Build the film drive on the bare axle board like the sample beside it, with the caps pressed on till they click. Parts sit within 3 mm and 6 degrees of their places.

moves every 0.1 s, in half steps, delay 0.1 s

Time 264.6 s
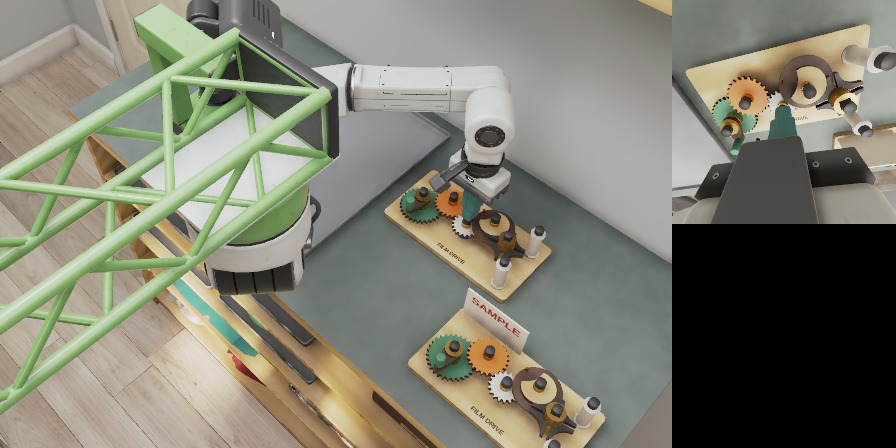C552 R554756452500600500569500427000e473701470

R500516500
R500522500
R500526500
R500528500
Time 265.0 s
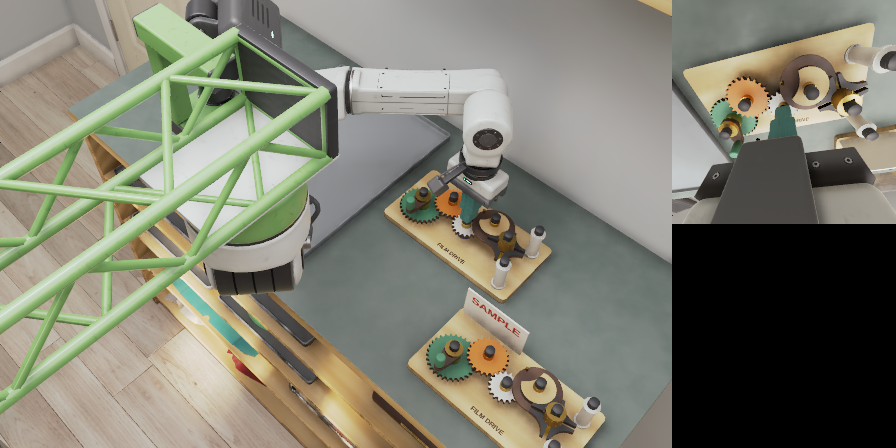C552 R554756452500600500569499427000e473702470

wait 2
R500516500
R500504500
R500484500e501484504
R497466504
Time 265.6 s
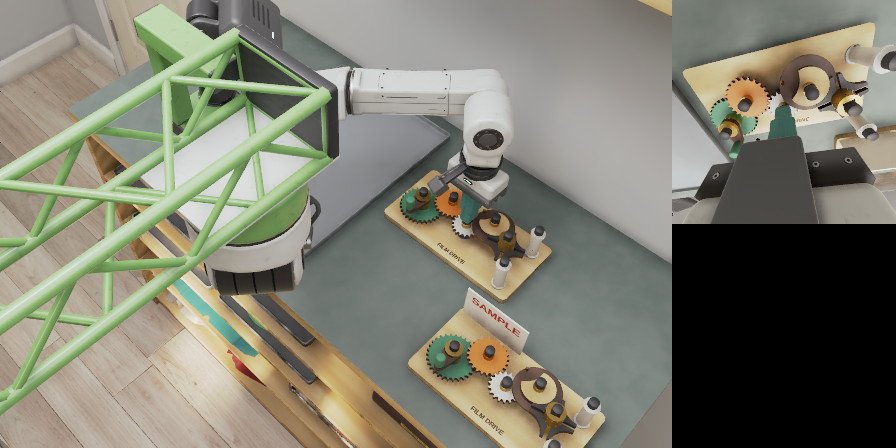C552 R554756452500600499569500428000e473701471

R494466517
R487484535
R481502552
R478514557
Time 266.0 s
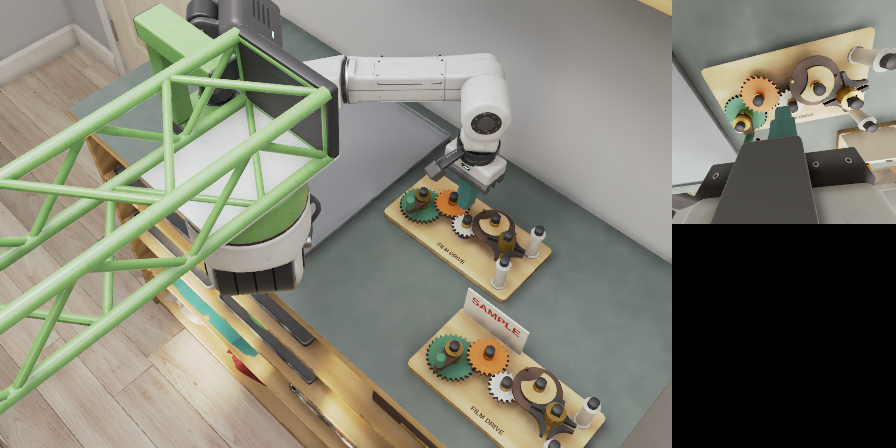C552 R551752459500600500569500427000e470698471

R483520546
R490520527
R497520510
R500520502
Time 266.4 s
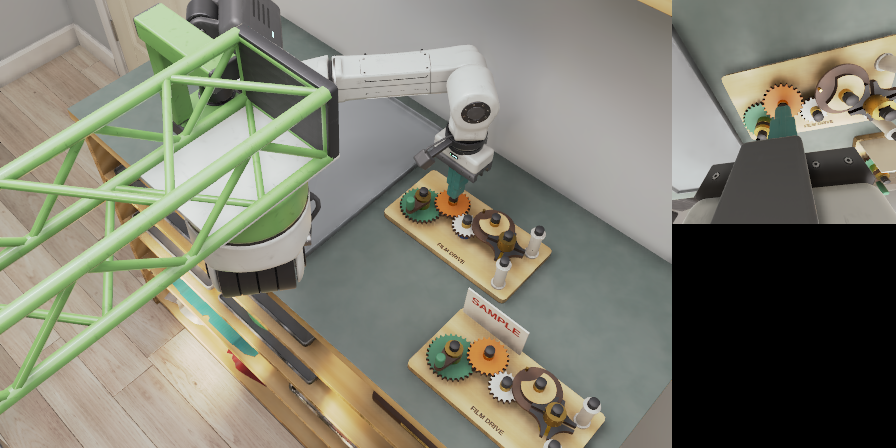C552 R549756466500600499569500427000e466700471

R500518500e500502500
R500522500
R500526500
R500526500
